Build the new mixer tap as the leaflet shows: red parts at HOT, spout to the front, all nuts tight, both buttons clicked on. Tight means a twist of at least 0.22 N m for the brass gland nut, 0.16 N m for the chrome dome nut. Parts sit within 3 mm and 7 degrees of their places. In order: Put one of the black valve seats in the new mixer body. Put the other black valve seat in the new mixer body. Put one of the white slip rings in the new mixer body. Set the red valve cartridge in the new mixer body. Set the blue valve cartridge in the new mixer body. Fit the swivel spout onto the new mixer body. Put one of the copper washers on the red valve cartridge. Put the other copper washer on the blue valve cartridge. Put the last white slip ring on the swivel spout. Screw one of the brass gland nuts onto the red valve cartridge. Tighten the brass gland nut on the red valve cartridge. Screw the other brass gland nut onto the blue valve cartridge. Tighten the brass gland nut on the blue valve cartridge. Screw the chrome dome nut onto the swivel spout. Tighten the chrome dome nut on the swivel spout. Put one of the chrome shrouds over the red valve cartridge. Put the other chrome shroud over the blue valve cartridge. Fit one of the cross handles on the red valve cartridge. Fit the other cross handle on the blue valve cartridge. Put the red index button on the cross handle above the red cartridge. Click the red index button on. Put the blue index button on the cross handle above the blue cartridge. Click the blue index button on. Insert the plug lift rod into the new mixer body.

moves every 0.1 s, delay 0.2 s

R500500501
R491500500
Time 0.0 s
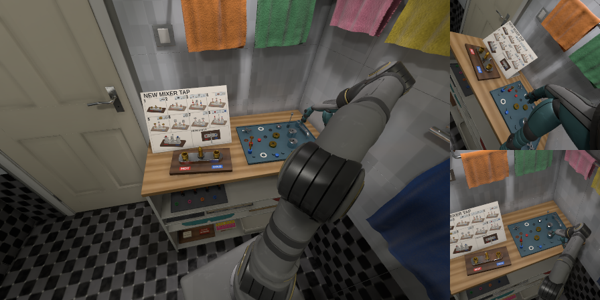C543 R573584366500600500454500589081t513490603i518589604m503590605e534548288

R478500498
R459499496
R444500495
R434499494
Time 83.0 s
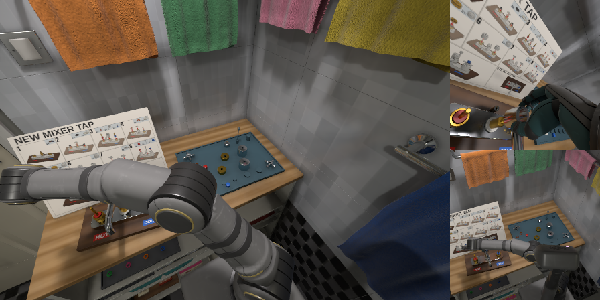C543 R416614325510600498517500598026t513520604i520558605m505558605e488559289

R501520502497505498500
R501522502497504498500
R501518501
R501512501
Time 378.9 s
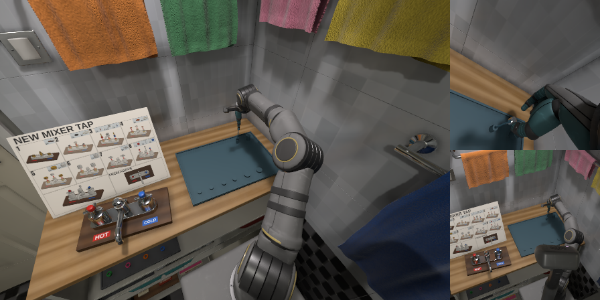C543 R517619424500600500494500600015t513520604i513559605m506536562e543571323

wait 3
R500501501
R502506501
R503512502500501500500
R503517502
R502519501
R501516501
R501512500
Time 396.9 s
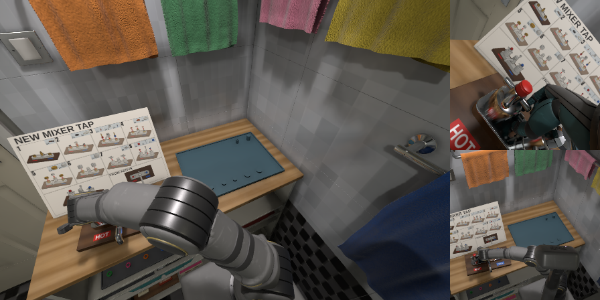C543 R407640326498600503457496590011t513523604i513556605m505537563e488557281

Ri500497500
Rt500504500i500496500
Rt500504500
Rt500504500i500496500
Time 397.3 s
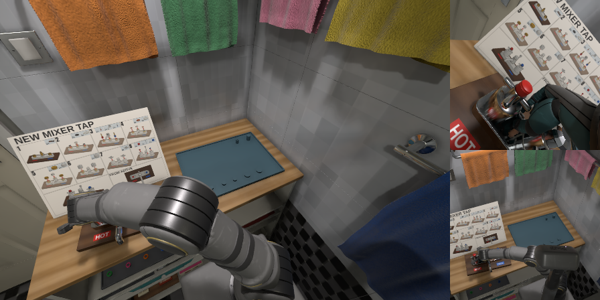C543 R407640326498600503457496590006t513526604i513553605m505537563e488557281

Rt500501500i500499500
Rt501506498i501494498m500500499
Rt501511496i502489496m500500497
Rt501515495i502486495
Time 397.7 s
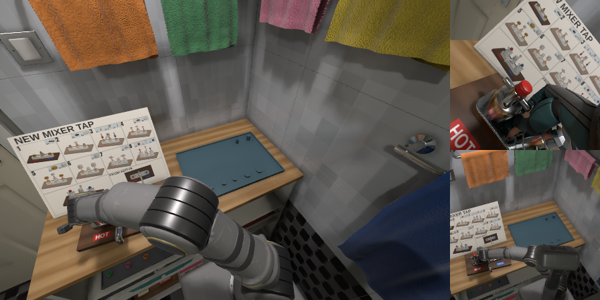C543 R407640326498600503457496590004t513527605i513551606m505537563e488557281

Rt501514495i502487495m500500497
Rt501514495m500500497
Ri502487495
Rm500500497
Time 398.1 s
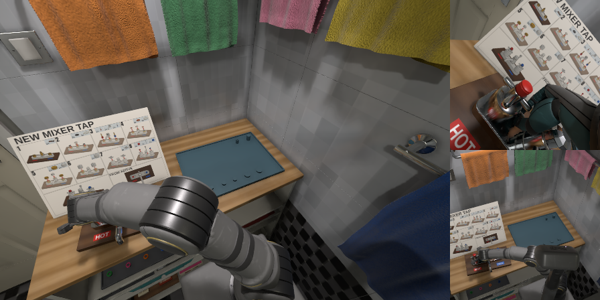C543 R407640326498600503457496590002t513529604i513550605m505537559e488557281

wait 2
R500499501m500500498
R500496501
R499489503
R499481505m500501498
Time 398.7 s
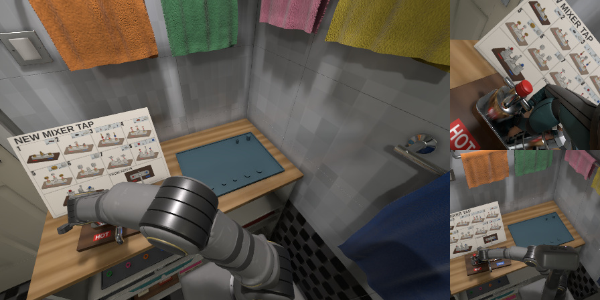C543 R407640326498600503457496590002t513529604i513550605m505537555e488558281

R499475507
R499472508
R498470508
R499470507
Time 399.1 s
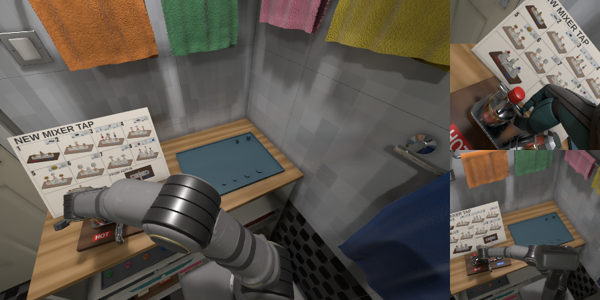C543 R406635327498600503457496590002t513529604i513550605m505538553e489557281

R500472507498498502500
R501476506494497505500
R502482507490495509500
R503486507486493513500
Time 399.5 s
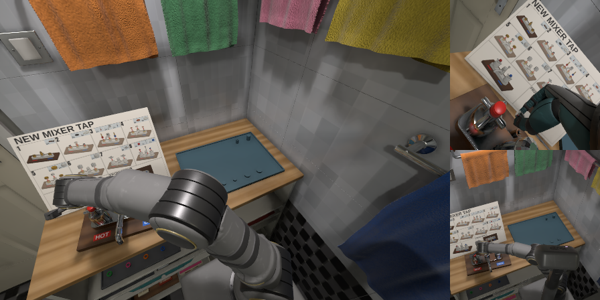C543 R405625329497600502456497590002t513529604i513550605m505538553e493555283

R504490506484492516500
R505490507484491517500
R505491507484492518500
R505491507484492517500
